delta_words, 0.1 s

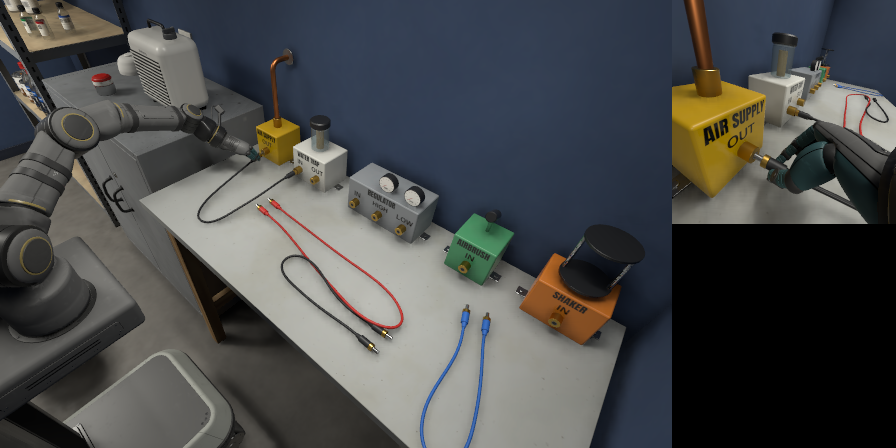R -235 612 936, 36 81 47, 81 -2 -58, 3, tips 13 29 104, 13 51 106, 5 37 53. Base. Camera 651, 2 69 72, 100 -3 0

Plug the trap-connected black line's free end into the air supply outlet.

R left 2 up 4 away 4 cw 3 tipleft 2 close 3t501511496i502488496m500500500 B500500500
